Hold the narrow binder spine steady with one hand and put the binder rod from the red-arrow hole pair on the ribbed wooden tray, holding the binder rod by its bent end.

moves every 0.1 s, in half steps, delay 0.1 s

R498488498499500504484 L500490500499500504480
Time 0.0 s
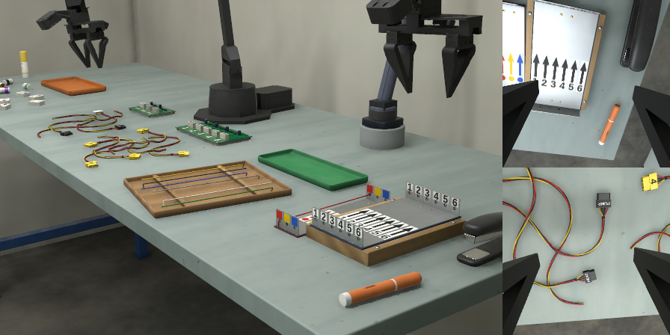C517 R400567698504600501563499423066 L563550505501600500563500422066

R507482493497496507500 L501488506497498505500
R519476480496492509500 L501486514495492507500
R543472459494482509500 L499490529494484509500
R567464437490472512500 L496494543494474509500
R589464418488462514500 L493498558492464512500
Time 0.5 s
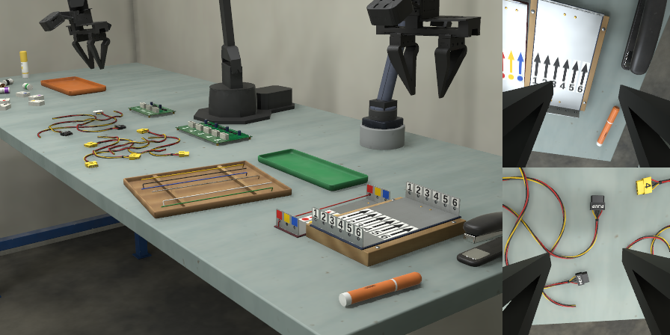C517 R405566693503600500568498427050 L562551508500600499569499428046

R601466408486456515500 L488504567492460512500
R606468403486454513500 L487506572492456512500
R610466400486454513500 L487508572492456512500
R611466398484454511500 L485514572492456510500
R613466397484454511500 L481522571491456506500
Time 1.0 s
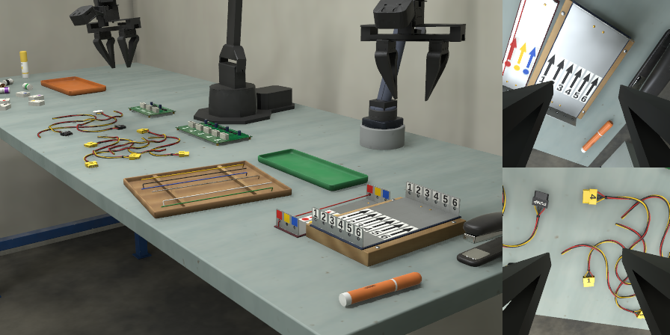C517 R424564675500600494587497450050 L559556520498600494588499453046

R611466398484454511500 L481526571491456504500
R609462396482454514500 L481528573491456504500
R608466394484454511500 L481528573493456503500
R610476394485454507500 L479520575493456503500
R613480396486454503500 L479518573491458504500
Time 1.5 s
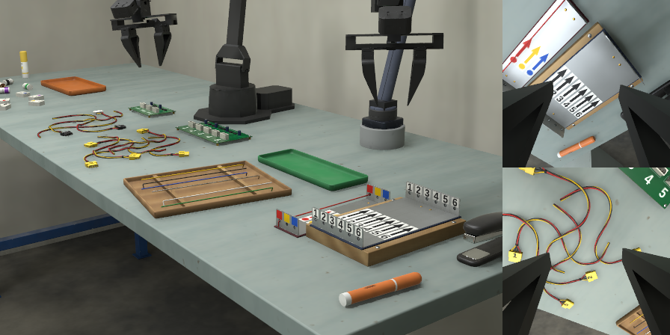C517 R445561655498599487598499479050 L556561534499599488599499485046

R613478396484452501500 L479518571490456502500
R612478394484452499500 L478520567491456504500
R614478393486452499500 L481524563490456502500
R614478393486452499500 L484530556490456502500
R616476393486452499500 L488538547492456501500
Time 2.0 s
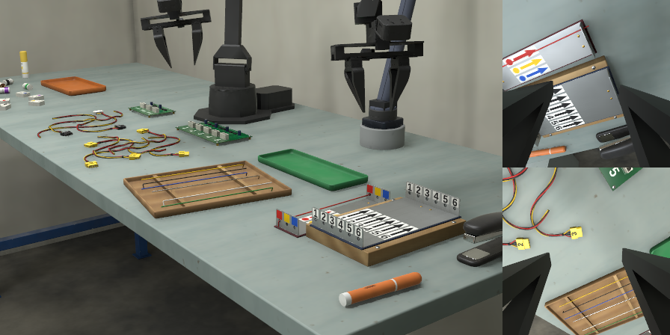C517 R467558636504598480599498510050 L553567547504598482599499517046

R614478393484452499500 L492548536492456500500
R614478393484454499500 L496556523492456500500
R612482394484454499500 L500564512491456498500
R613484396485454497500 L504568501493456497500
R606496401485454497500 L506560497493462497500
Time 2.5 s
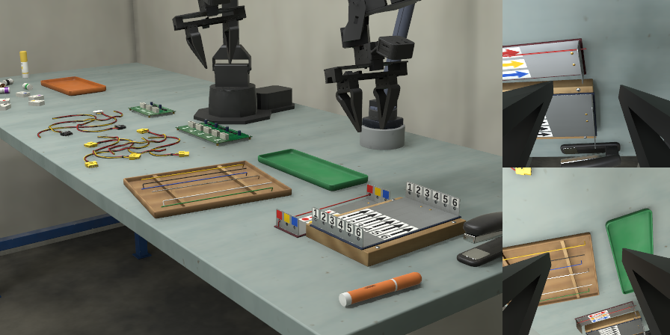C517 R488556617512596474591499541050 L552578551511597479588500547046

R596514407487456496500 L503546495495470497500
R579524420487462496500 L501530496
R559524436489470496500 L501516496498490500500
R539514456491480496500
hold
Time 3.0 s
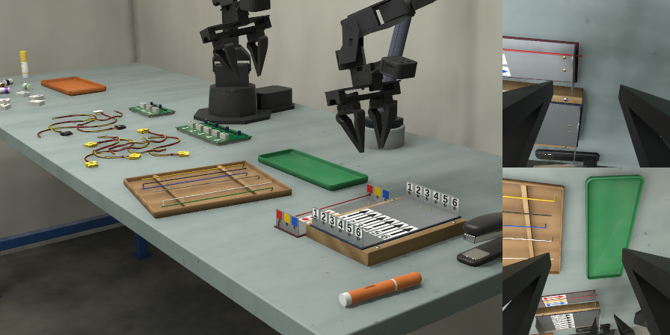C517 R502561603521594473579500562050 L553584551515597479581500558046

R511494484
hold
L500498498500500500490
L499500494500500502500
L499502486501502504500
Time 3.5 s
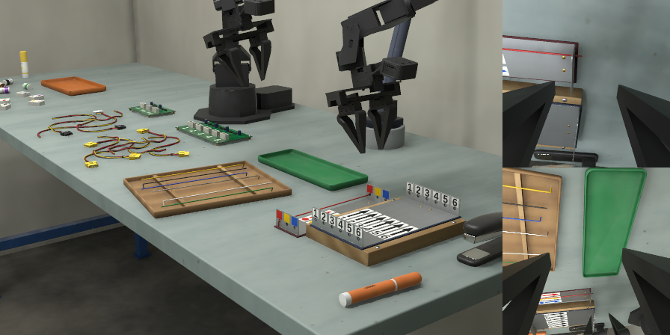C517 R503562602522594473578500563050 L553584551515597479581500559036

L505522471501504504500
L510546453500506502500
L514562444500506502500
L516568444500506500486
L517568452
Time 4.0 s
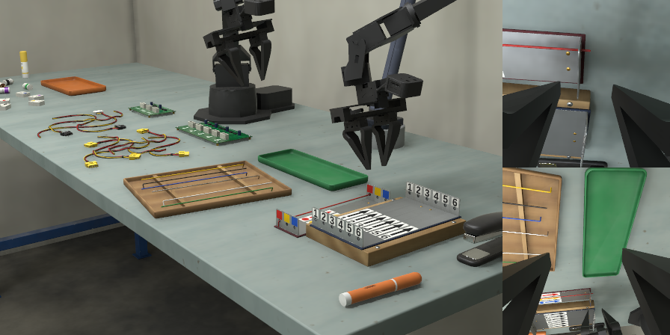C517 R503562602522594473578500563050 L555593543514597479583500556035

L516562465500502500500
L512552475
L507538484
L504524489
hold
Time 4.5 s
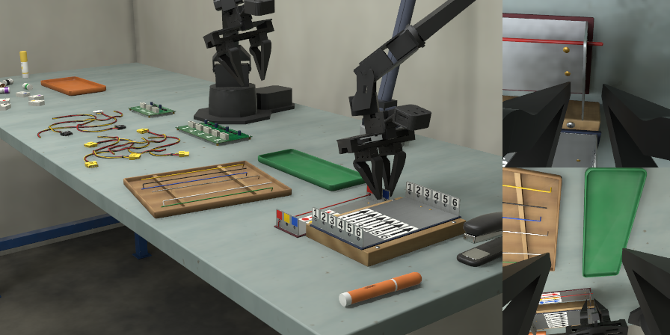C517 R503562602522594473578500563050 L557603539514597479583500555022

L501506496
hold
L500502498500500500478
L500500498
hold
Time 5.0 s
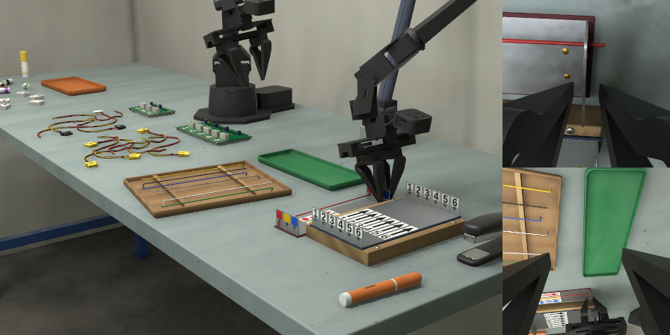C517 R503562602522594473578500563050 L557604538514597479583500555009

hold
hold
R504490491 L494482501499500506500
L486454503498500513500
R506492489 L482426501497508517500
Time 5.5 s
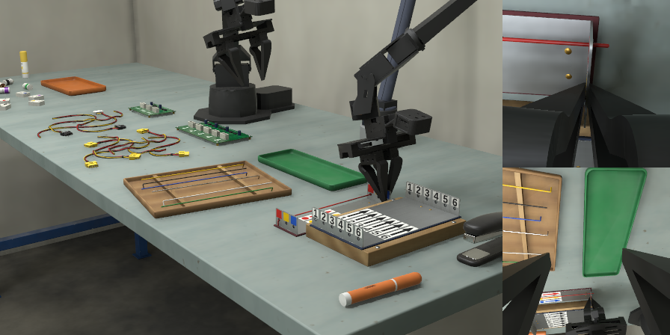C517 R503562602522594473578500563050 L557603538514597479583500555001

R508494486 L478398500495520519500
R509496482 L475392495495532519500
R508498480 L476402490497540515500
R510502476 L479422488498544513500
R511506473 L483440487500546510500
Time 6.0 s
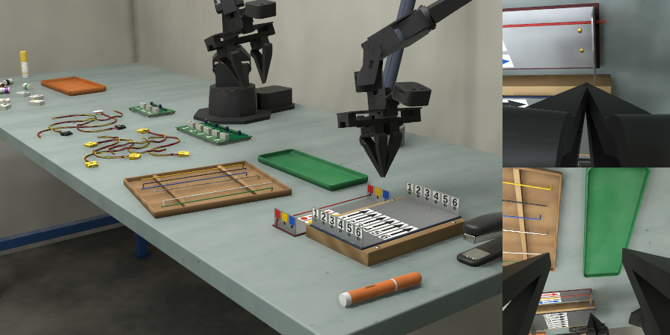C517 R503564600522594473577500563050 L555590537505597475593505537000

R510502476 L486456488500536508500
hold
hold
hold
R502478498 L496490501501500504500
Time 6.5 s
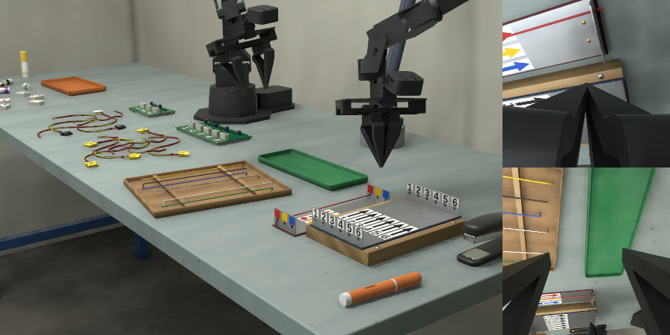C517 R504566598522594474577500564050 L554587536501597474597505523000

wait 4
L496490501501500504530
L494494503500496502500
L495498507500490500500
L496506511502480500500
L497512517502472498500
L498516521504464497500
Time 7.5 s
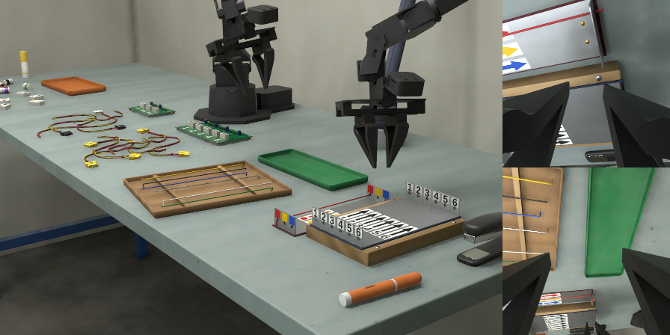C517 R504566598522594474577500564050 L555588537503597475596504529030

L500522520503460495492
L505534513503464495500
L511548504503470495500
L509556496502482498500
L510558488500490498500
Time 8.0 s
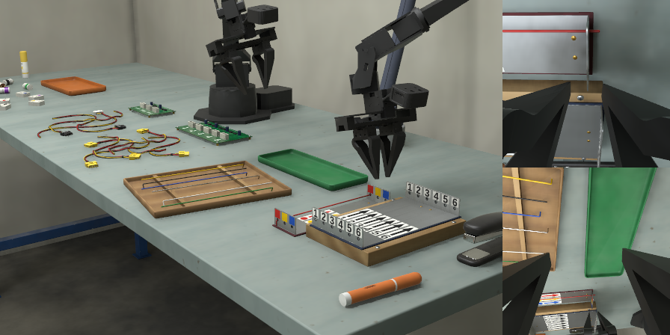C517 R504566598522594474577500564050 L556595540512597479586500551022

L508548488
L506534489
L503520493
hold
hold
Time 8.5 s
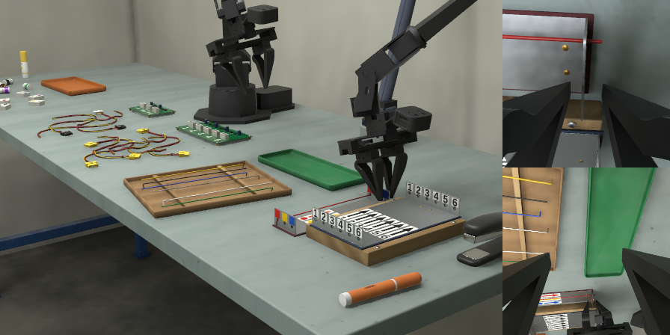C517 R504566598522594474577500564050 L557603538514597479585500553022

hold
L502500498500500500478
hold
hold
hold
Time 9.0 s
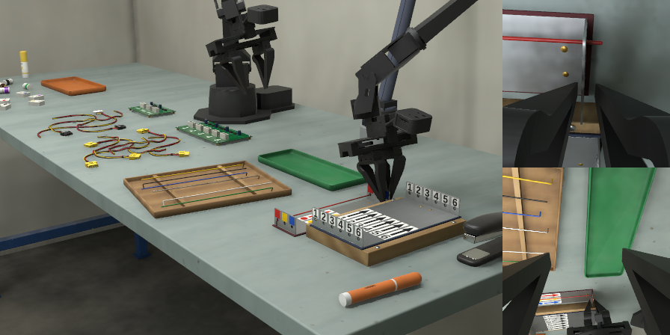C517 R504566598522594474577500564050 L558603538514597479585499553004

L498496498500500502500
L492478501499500506500
L486458503498500513500
L484442503499502514500
L482428503497502517500
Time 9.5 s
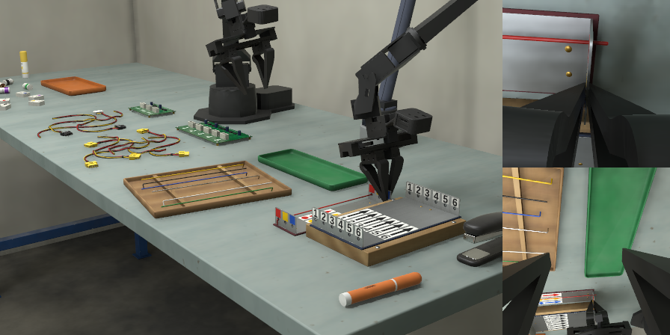C517 R504566598522594473577500564050 L558602538514597478585500553001

L484430503497500517500
L484438501497500515500
hold
L486462501
hold
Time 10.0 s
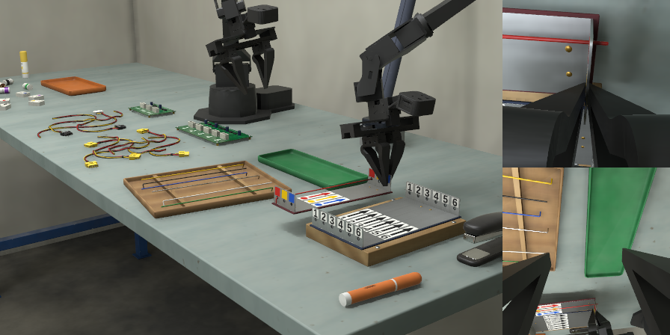C517 R504566598522594473577500564050 L557596538510597476585504553001

hold
R503484495 L486466501500506512500
R504488491 L484460499500512512500
R506490489 L480448493500524512500
R507492484 L480440490498534511500
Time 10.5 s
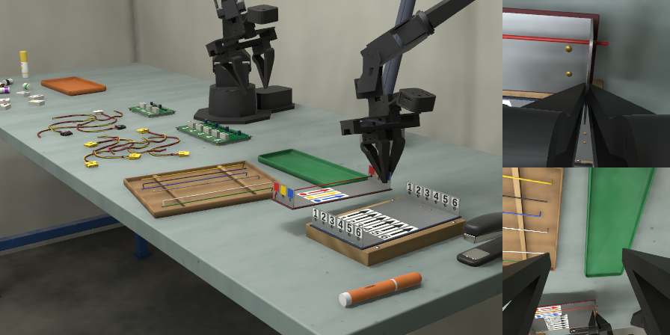C517 R504566598522594473577500563050 L557594538509597476587505550001

R507496482 L475434486498542513500
R508500480 L473434485498546513500
R510502478 L477442484498548513500
R514504475 L481452485498550511500
R517506472 L481460487498550511500
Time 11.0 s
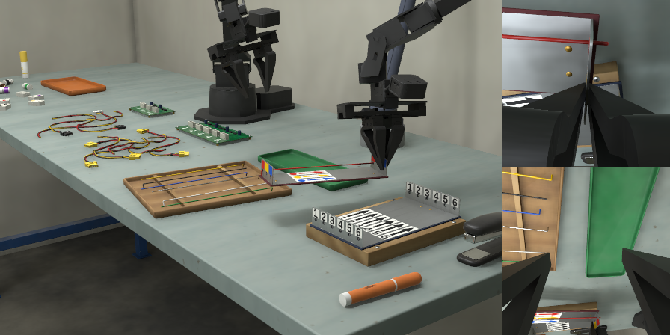C517 R505568596522594473577500563050 L555587536500597474598506521001

R519508470 L483468487500550508500
R521510470 L483472487500548508500
R520510468 L483472487500548508500
R521512470 L484474489500548508500
R523512469 L482474489500548508500
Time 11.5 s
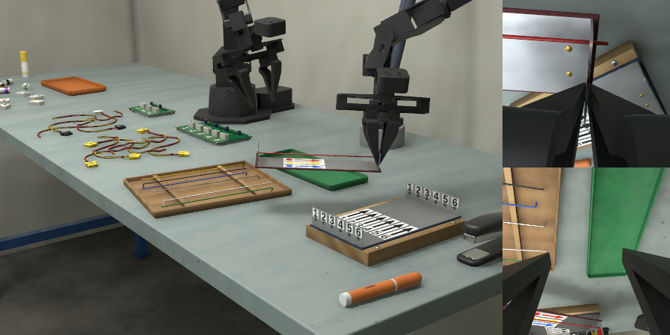C517 R508572592522594473577500563050 L552585534491597475599506486001

R523510469 L482476489500550508500
R523508469 L482476489500548510500
R523506469 L482476489500548510500
R521506472 L482478489500548510500
R518504474 L482478489500548508500
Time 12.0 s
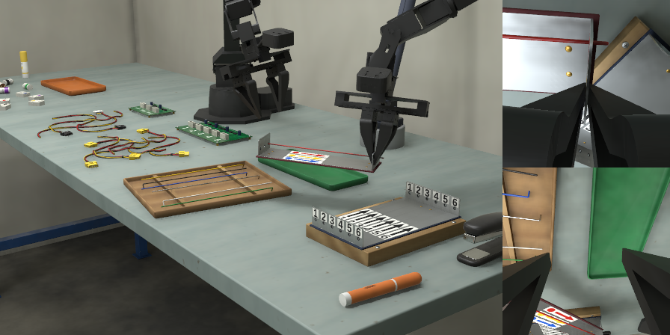C517 R512577587522594474577500563050 L549585532483596480588506453001

R516502477 L484482489500548508500
R512498479 L484490489499546506500
R511494484 L486500488500544502500
R510490486 L484498491501534504500
R508490486 L484496493501524504500
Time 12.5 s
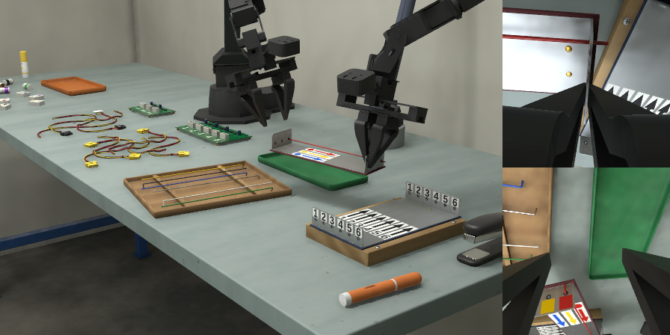C517 R514579585522594474577500563050 L547585530477596486567506426001

L487494494501514504500
hold
hold
hold
R513490481493500503483
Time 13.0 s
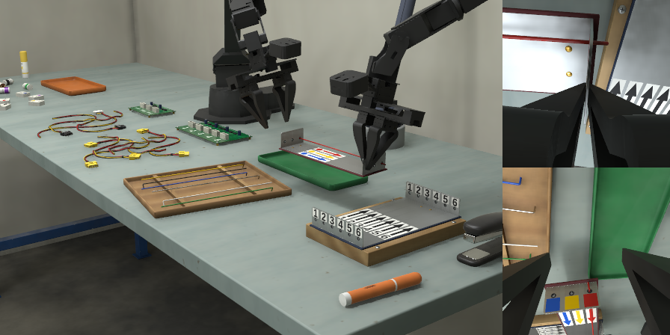C517 R514580584522594474577500563050 L546586529476596489561506421001

R523496469491500506500
R537504457489500508500
R547508448490498510483
R547508448492498510500
R542504451
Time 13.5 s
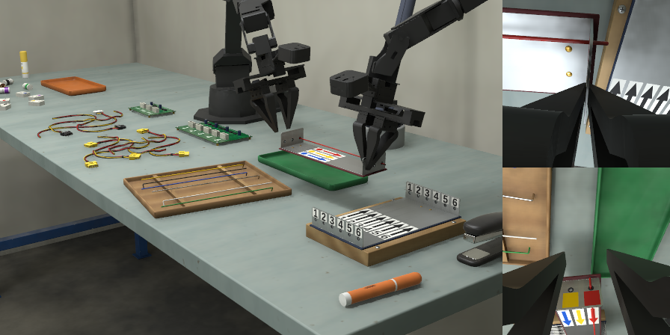C517 R519583579517594471577506563020 L546586529476596489561506421001

R532498464
R523492471
R515486481
R510484488
hold
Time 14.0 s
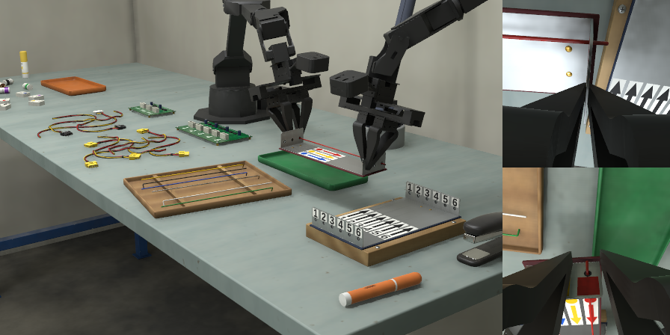C517 R524585573515594470577508564019 L546586529476596489561506421001

hold
hold
R507484493494500499480
hold
hold
hold
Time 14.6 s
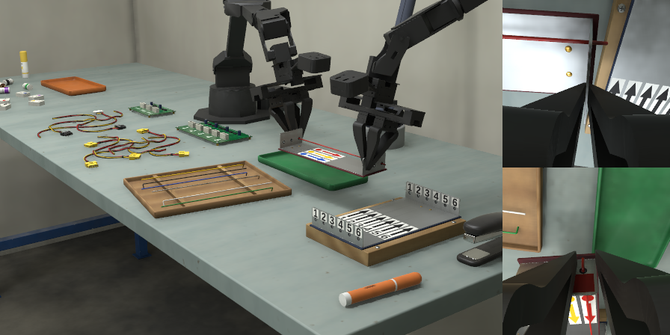C517 R524585573515594470577508564007 L546586529476596489561506421001

hold
hold
R504480497
R495462505493500497500
R481444520489500496500
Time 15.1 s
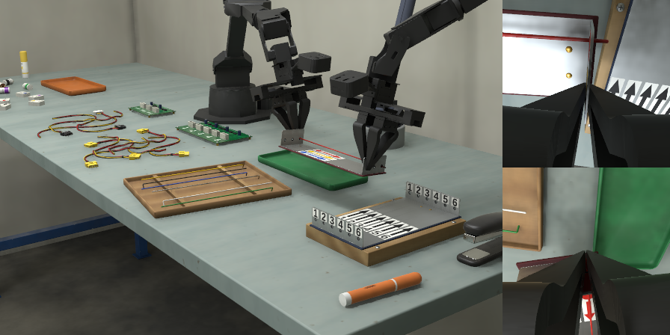C517 R524585573515594470577508564001 L546586529476596489561506421001

R463438542
R445426563
R430430580
R420440592487502498500
R414446597
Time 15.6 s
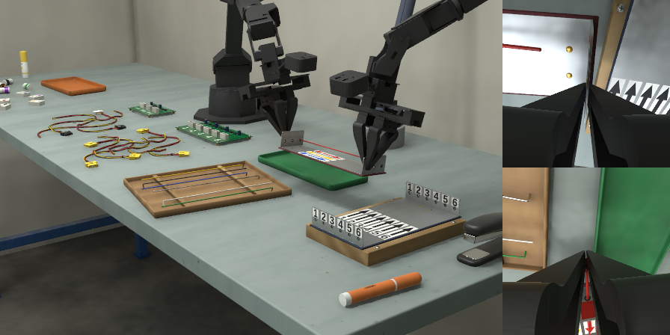C517 R516585584516594470576508564001 L546586529476596489561506421001

R413450600
R413454600
R413456600490502500500
R415460599
R418464597
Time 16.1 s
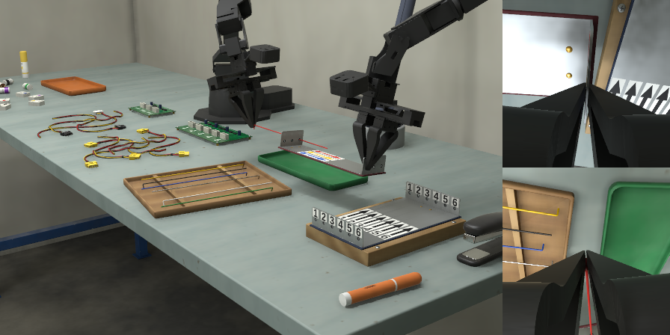C517 R499584604515594470576508564001 L546586529476596489561506421001

R432466580
R446466559
R468468535
R483468515
hold
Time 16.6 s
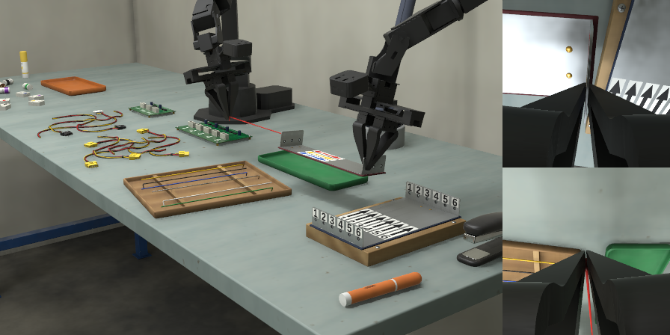C517 R488584618515594470577508564001 L546586529476596489561506421001

hold
R502456489490506500500 L494482503499494506500
R507444480492512500500 L495472507500488508500
R511438470496522499500 L496468509500478510500
R515434461497530496500 L498466511500470510500
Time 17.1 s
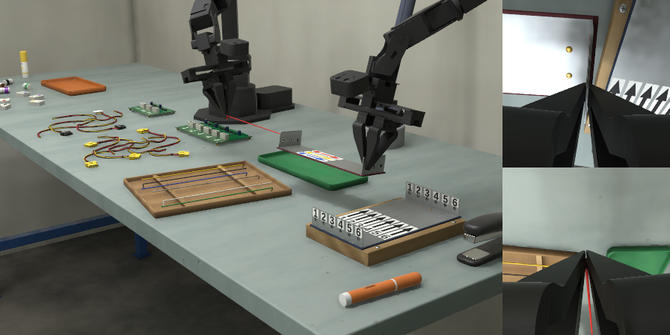C517 R488582617514594470579507560001 L546586529477596488564506423001

R518434454499538496500 L500474510499462506500
R519438452499544494500 L502486512499456504500
R521448449499546494500 L502488512498454502500
R521454449499546494500 L502488512498454502500
R521460447499546494500 L503488514500454502500
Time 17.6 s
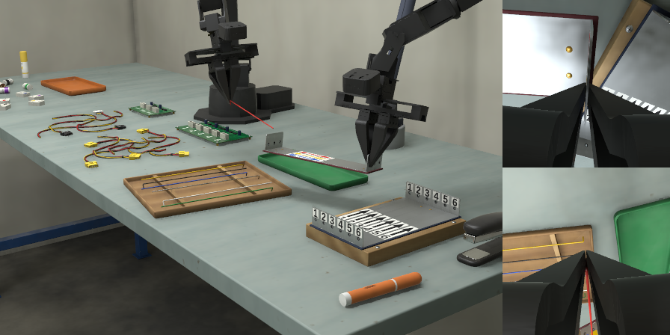C517 R491572609509594467594504535001 L548585531481596482583506445001

R521466447497546494500 L503488514501454504500
R521472447497546494500 L503490514501452504500
R521476447497546494500 L502492512498452502500
R519482448497546494500 L502492512498452502500
R519490448497548494500 L503492514498454502500
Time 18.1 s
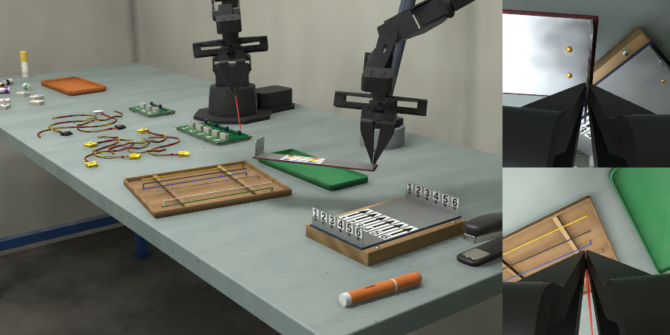C517 R494568600502594466600499502001 L550585534488597477597506476001

R519498450495548495500 L505494513501454504500
R521506449495546495500 L505496515500452502500
R521514447495546495500 L505498513500452502500
R521522447493546495500 L505500515500452502500
R519528448493548495500 L505506515500452502500
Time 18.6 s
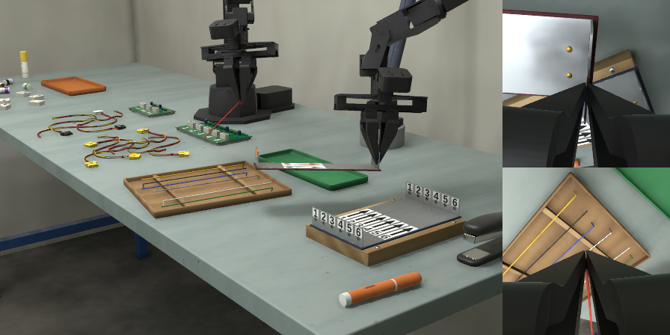C517 R497571591494594466595495468001 L553586536497597474599506509001

R519532448493546495500 L505512515500452502500
R520534445493546493500 L509522515502452502500
R520536445493546493500 L510534512502452500500
R521536447493548495500 L510546510502454498500
R521534447493548495500 L512558508501458496500
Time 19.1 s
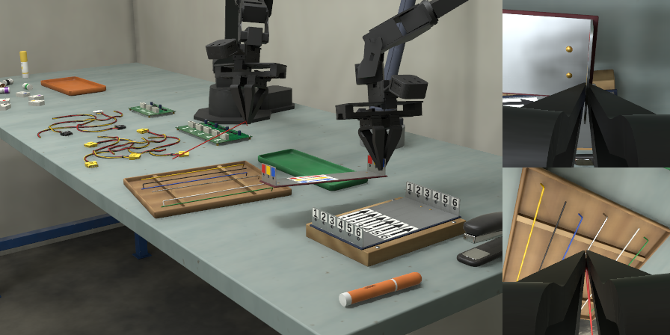C517 R501580582487593467578489439001 L555591538506597475591505542001

R521534449493548495500 L509564504503472495500
R521534449491546496500 L507564503505484493500
R519532452491544498500 L504552499505494495500
R520528454491542498500 L502538500
R515520461493534497500 L500522498502498498500
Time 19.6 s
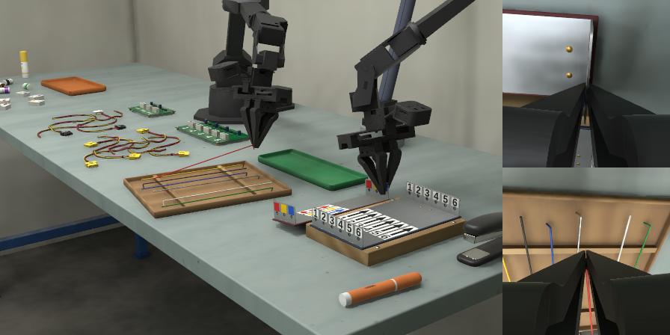C517 R504589573479593470554485417001 L557602539514597479583500555001

R513510471494526499500
R508500480
hold
hold
hold
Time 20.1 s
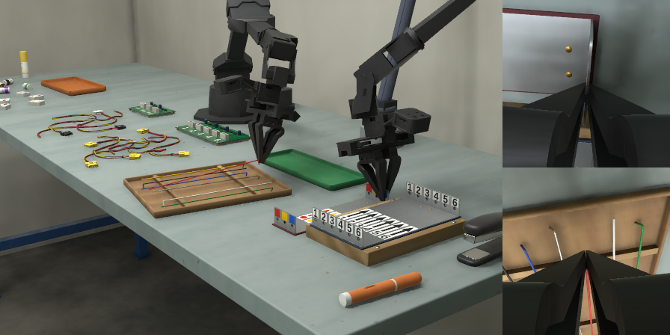C517 R506594569475593472541484410001 L557603539514597479583500555001

R502466491488500500500
R502454489480498500500
R504464487470496502500
R505462485462494503500
R507462484460494503500
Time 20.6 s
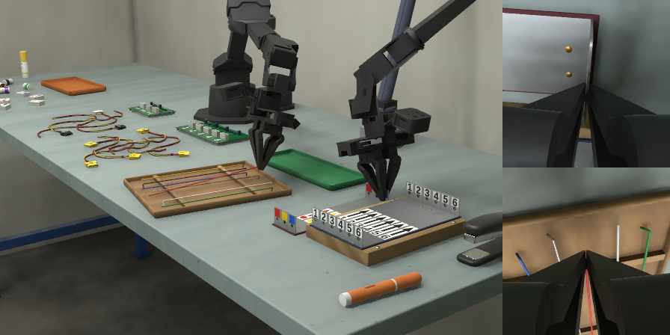C517 R505597569474591467542480411001 L557603539514597479583500555001

R508470486466494502500
R507490493480494502500
R505506495490496502500
R504500497
R504502499
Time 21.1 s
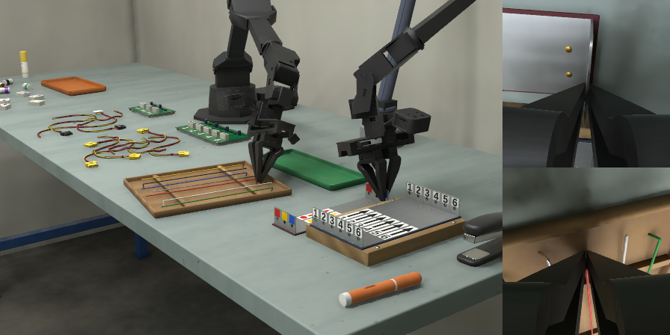C517 R506602568473586456545471416001 L557603539514597479583500555001

hold
hold
R500500498499500496500
R499496494499500494500
R497496493
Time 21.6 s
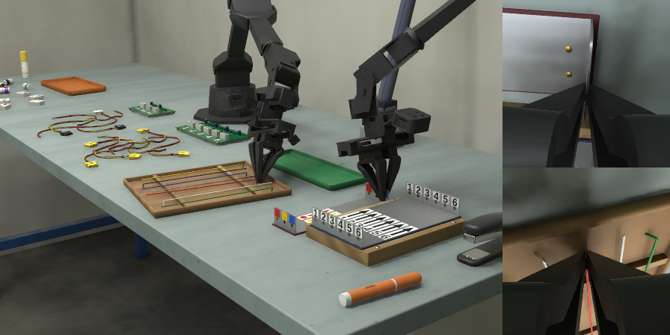C517 R506602568473585455545470416001 L557603539514597479583500555001

R499496492499502494500
hold
R499496494
R499492494
R499468492495500497500
R498442490491500498512 L500506500502500498519
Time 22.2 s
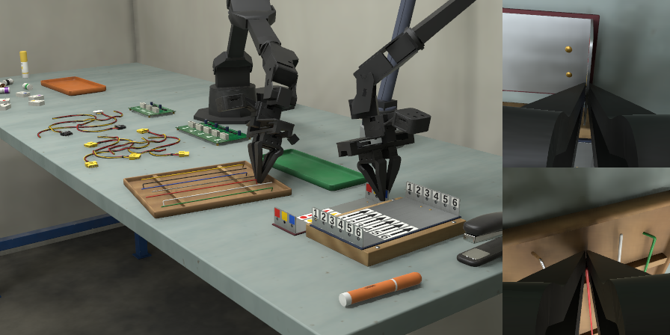C517 R506602568475586455544469416001 L557603539514597479583500555001

R498438490
R498438490489502498500
hold
R498438490 L496494499500500502500
R497434496491500498500 L489470504501500506500
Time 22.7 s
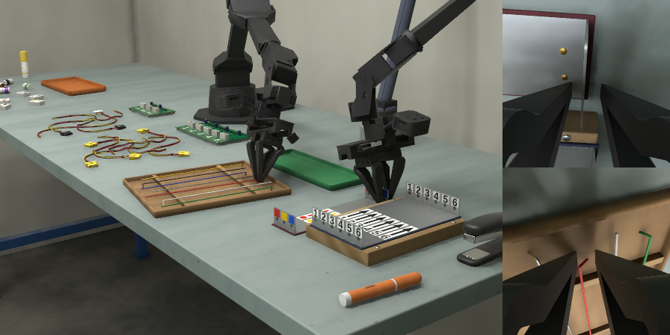C517 R506602568475586455544469416012 L557604539515597480583499555020

R497422505493500497540 L479442508500500510540
R502388512491500498540 L476408513500502512540
R509348515489500498540 L472378515501502514540
R515320515487498498540 L477358517502502512533
R519312517485498497534 L480352514
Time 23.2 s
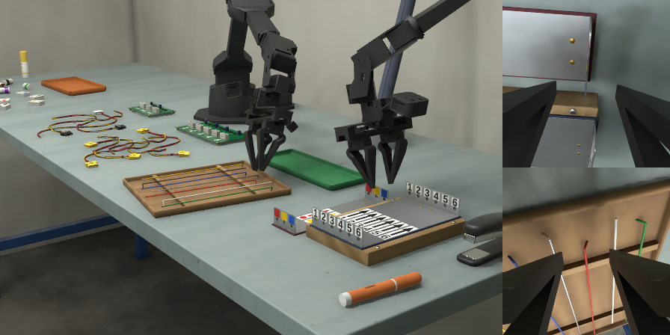C517 R506592571474587457544471415041 L555592541514597479583500555051

R517328513 L486366513
R512352508 L490392510
R507384505487500496500 L493424507
hold
hold
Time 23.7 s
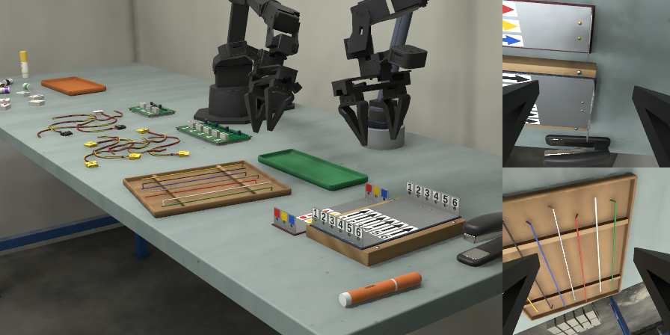C517 R508578573475586457544470415066 L555577542514597480583500555066

hold
hold
hold
hold
hold
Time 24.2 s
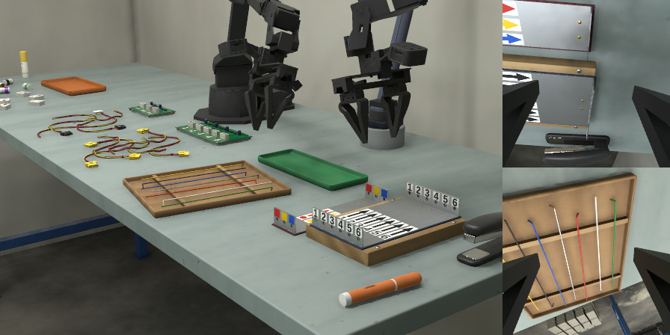C517 R508577574475587457544470415066 L555577542514597480583499555066

hold
hold
hold
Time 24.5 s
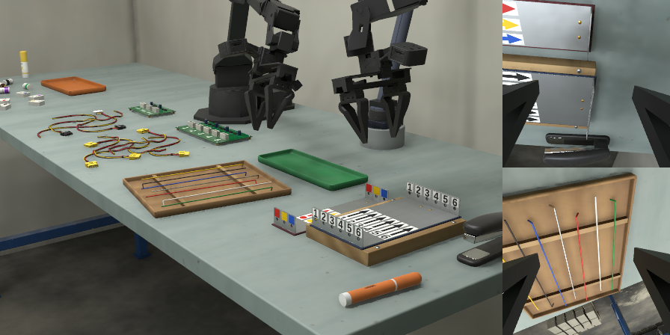C517 R508577573475587457544470415066 L555577542514597480583499555066

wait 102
L496478501
hold
hold
hold
hold
hold
hold
hold
hold
hold
hold
hold
hold
hold
hold
hold
hold
hold
hold
hold
hold
hold
hold
hold
hold
hold
hold
hold
hold
hold
hold
hold
hold
hold
hold
hold
hold
hold
hold
hold
hold
done
